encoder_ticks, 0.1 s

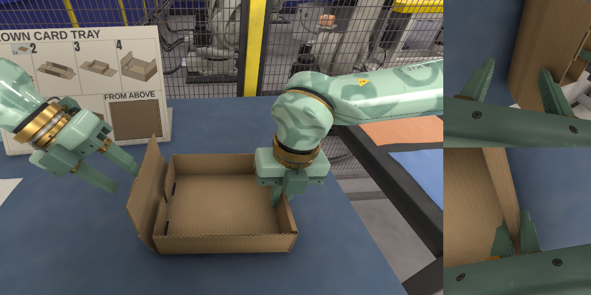R joints 134 33 -115 113 -100 85 50, 511 -130 30, 0 0 -100, -3 -100 0, 9. L joints 121 58 -94 112 -83 77 27, 524 154 98, -1 -57 -82, -2 -82 57, 58. Torso joints 127. Base. Head -3 40. Camera 258 -4 384, 77 -4 -64, -5 -100 0
3574,2419,736,3329,906,3014,2621,9,3421,2702,980,3321,1106,2921,2352,58,127,0,0,2048,2014,2502

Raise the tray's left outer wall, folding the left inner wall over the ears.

3573,2418,736,3329,906,3013,2621,6,3421,2664,989,3325,1100,2903,2401,58,127,0,0,2048,2014,2502
